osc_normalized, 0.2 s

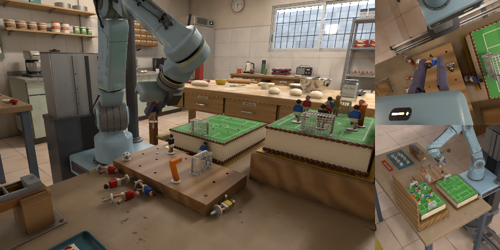R 385 -67 149, -60 7 -80, 17 99 -4, 21. Base. Camera 863 -503 286, -62 74 -27, 76 65 1

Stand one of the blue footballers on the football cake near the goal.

[0.117, 0.191, 0.155, -0.037, -0.108, -0.347, 0.65, 0.000, 0.000, 0.000]
